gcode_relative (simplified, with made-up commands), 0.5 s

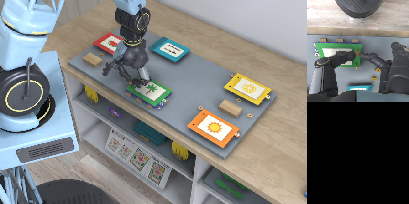R 405 208 62, -5 4 -100, -53 84 6, 10, tips 0 -18 158, 30 101 173, 0 15 161, -30 106 172. Camera 183 -741 973, 21 66 -72, 95 -31 0

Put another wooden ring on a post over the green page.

G91 G1 X-1.2 Y-0.9 Z-12.2 A0.0 B0.0 C0.0 S0.0
